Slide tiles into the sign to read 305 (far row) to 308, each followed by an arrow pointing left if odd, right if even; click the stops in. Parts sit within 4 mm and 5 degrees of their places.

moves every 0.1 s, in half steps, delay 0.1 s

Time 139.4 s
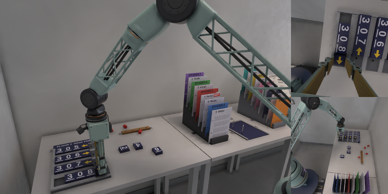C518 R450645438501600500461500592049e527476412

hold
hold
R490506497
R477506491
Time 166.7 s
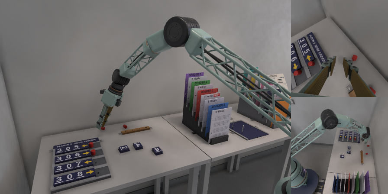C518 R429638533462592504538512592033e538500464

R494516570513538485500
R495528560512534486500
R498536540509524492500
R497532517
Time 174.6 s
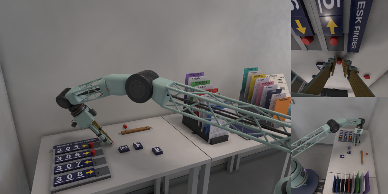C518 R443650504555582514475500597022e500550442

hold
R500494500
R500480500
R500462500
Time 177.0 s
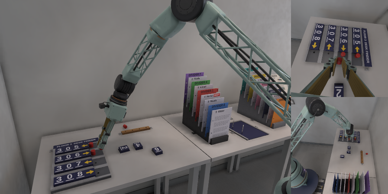C518 R443637472460591486466499594022e544474440

R498500471488498528500
R498500471487498530500
R498500471487496530500
R497500468486494531500
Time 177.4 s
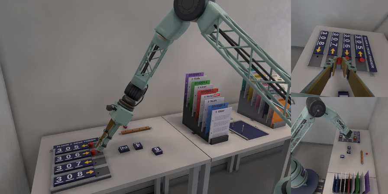C518 R443637466443579479464499593022e547474444

R497502461482494538500
R497506461483496541500
R498520471484496535500
R498530483490496522500
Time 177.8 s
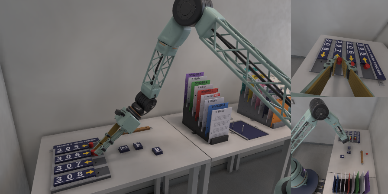C518 R443637459429564471462499593022e546479450

R500532493493498512500
R499524495497498505500
hold
hold
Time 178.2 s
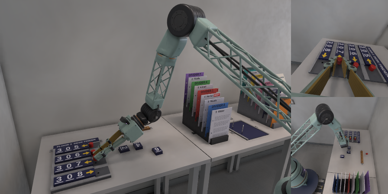C518 R443643456423554467461500592022e542488457

R500500500501500498500
hold
hold
R500502500504500500500
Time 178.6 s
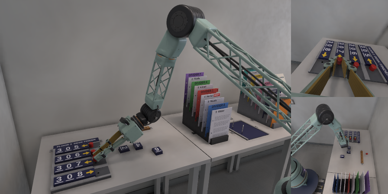C518 R443643456423555467461500592022e542488456

R500504500508500502500
R500510500508500502500
R500514500
R498514499
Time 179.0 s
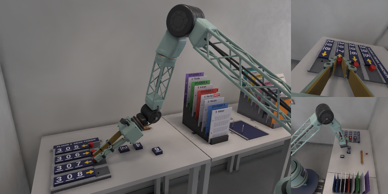C518 R443644456422555469461496592022e541488456

R500510500
hold
hold
hold
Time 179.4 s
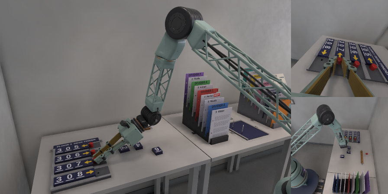C518 R443647456422555469461495592022e540489457

R500504500
R498510499
R497518501
R497522501
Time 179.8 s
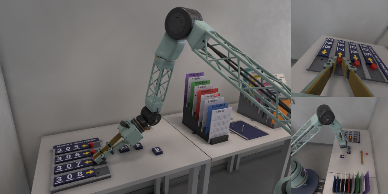C518 R443647456422555469460495592022e540490457

R496528500
R497530498
R494530499
hold
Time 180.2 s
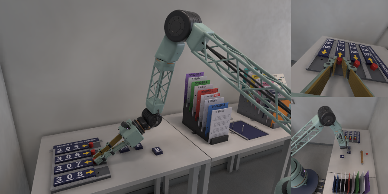C518 R443648456421553468460496592022e539492459

hold
R495526497
R497522498
R498514499
R498506499
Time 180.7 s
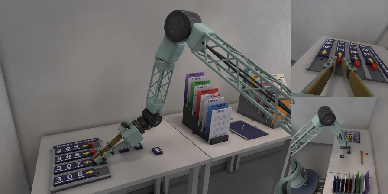C518 R443648456421553469460496592022e540492458

R500500500
R500498500
hold
hold
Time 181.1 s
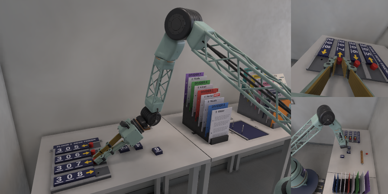C518 R443648456422555469461496592022e540490457

R500498500500500500511
hold
hold
R502498501
hold
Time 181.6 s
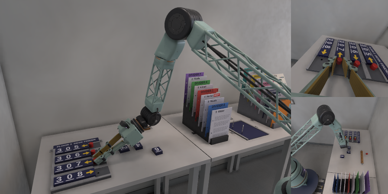C518 R443647456423555469461496592033e540490457

hold
R500492500
R500478500
R501464503500502500500
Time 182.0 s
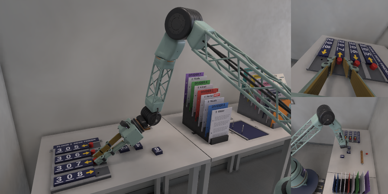C518 R443646456422555469461496592033e541488456

R501456510499502497500
R508464535497508489500
R515478574491516479500
R522490598487522471500
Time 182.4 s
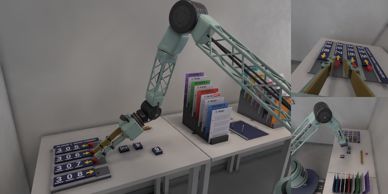C518 R444638461424558472465499593033e547481454

R522496605486524469500
R522494601488526470500
R520498593492526470500
R520498585494526471500
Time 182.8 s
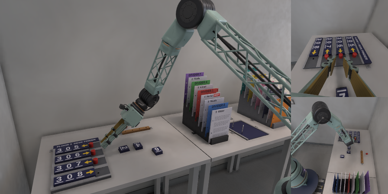C518 R448637479432569476479513597033e552479457

R517498579495526472500
R518500577497528473500
R517500575497528473500
R517500575497528473500
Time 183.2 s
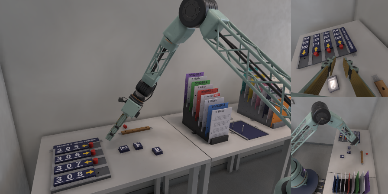C518 R452637496442580483500521598033e554478459

R516500576499528474500
R517504575501530475500
R515506574501532475500
R515506574501532475500
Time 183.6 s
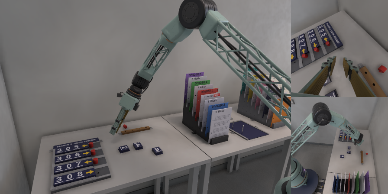C518 R455637512455589490522522595033e554480461

R518504577503534474500
R521504584505538475500
R520506588504542477500
R521508595504546477500
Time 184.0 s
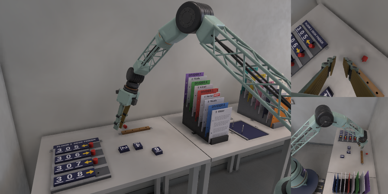C518 R459637528469595499547516586033e552485464

R522508601507550476500
R522516598509548477500
R519526578507540483500
R512536551507528488500
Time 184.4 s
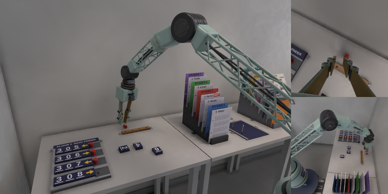C518 R464639551487599509577504564033e546498471

R506532522
R500524504
R501512498
hold
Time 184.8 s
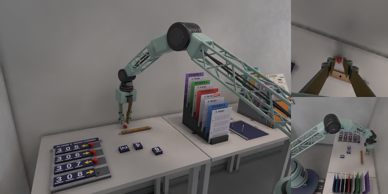C518 R465644556492599511583500556033e544502473

hold
hold
hold
R501506498
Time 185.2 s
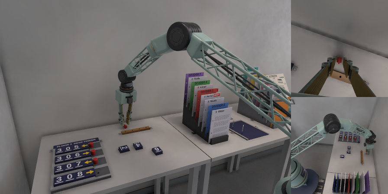C518 R465645555492599512582500557033e544502473

R502512497
R501522498
R498526499
R500524500
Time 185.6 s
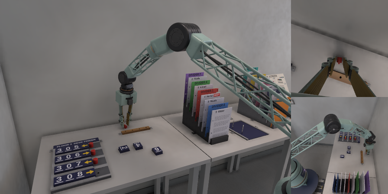C518 R465647555492599512582500557033e544503473

R501516498
hold
hold
R500500500
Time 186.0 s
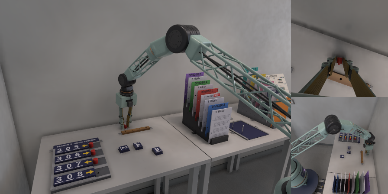C518 R465650555492599512582500557033e543504474

hold
R500500500500500500467
R500500500
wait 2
R500498500
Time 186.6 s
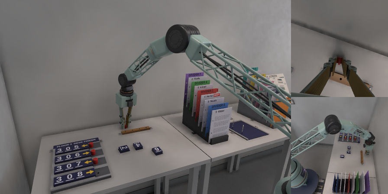C518 R465650555492599512582500557022e543504474

R500486500
R500470500
R500448500
R505438496500496500500
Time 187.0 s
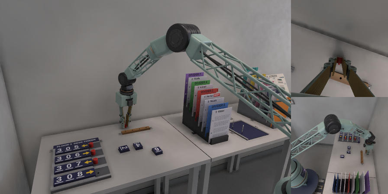C518 R465646555491599513582500557022e544501472

R523448481500482500500
R545474462500464500500
R566492446499448502500
R578496437497438501500
